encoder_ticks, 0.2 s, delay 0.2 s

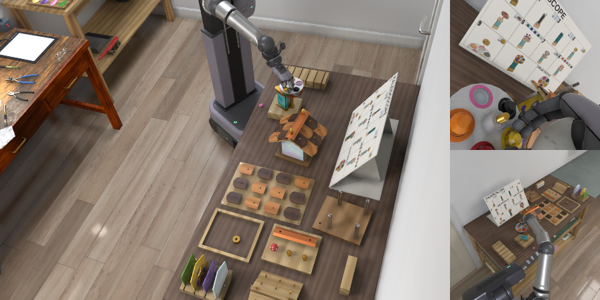R joints 128 25 23 59 -40 -38 8, 678 -245 178, 0 0 -100, 100 0 0, 19, tips 12 23 104, 20 54 106, 5 55 106, -8 36 47. Torso joints 737. Base. Camera 1750 -1174 1527, -56 30 -77, 61 78 -13
3500,2331,2308,2722,1598,1613,2140,19,12,23,104,20,54,106,5,55,106,-8,36,47,737,0,0,2048

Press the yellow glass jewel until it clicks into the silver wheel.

3463,2313,2339,2627,1620,1561,2103,29,13,19,105,20,60,106,5,60,105,-8,34,53,737,0,0,2048
